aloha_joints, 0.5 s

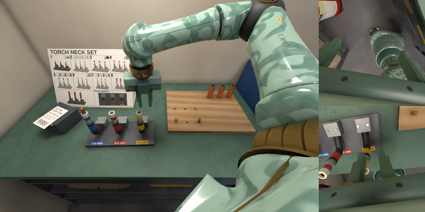R joints 129 50 -117 114 133 -94 119, 459 -239 187, 0 0 -100, -55 -83 0, 25. L joints 144 65 -109 122 158 -121 98, 383 290 298, 0 0 -100, 0 -100 0, 110. Torso joints 272. Base. Head -40 44. Camera 156 -53 511, 55 -46 -69, -64 -77 0
[2.517, 1.131, -1.905, 2.138, 2.761, -2.119, 1.715, 1.00, 2.250, 0.876, -2.049, 1.985, 2.323, -1.642, 2.085, 0.22, 0.272, 0.000, 0.000, 0.000, -0.698, 0.766]

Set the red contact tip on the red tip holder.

[2.518, 1.131, -1.906, 2.138, 2.762, -2.119, 1.716, 1.00, 2.179, 1.286, -2.088, 2.168, 2.135, -1.717, 1.700, 0.22, 0.272, 0.000, 0.000, 0.000, -0.698, 0.766]
